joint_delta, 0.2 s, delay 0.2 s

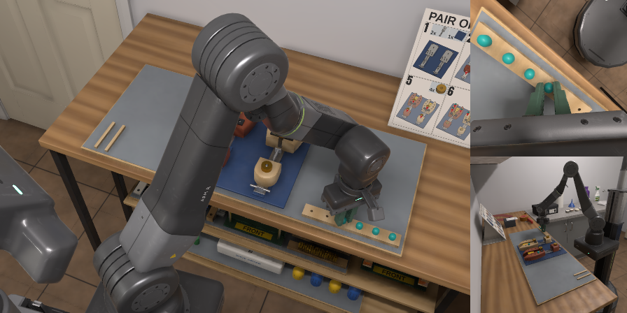R joints 41 36 96 0 48 100, 358 -342 36, 0 0 -100, -63 78 0, 14. Torso joints 453. Base. Camera -282 -285 993, 60 18 -78, 28 -96 0

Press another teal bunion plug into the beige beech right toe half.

R447465464500571602486
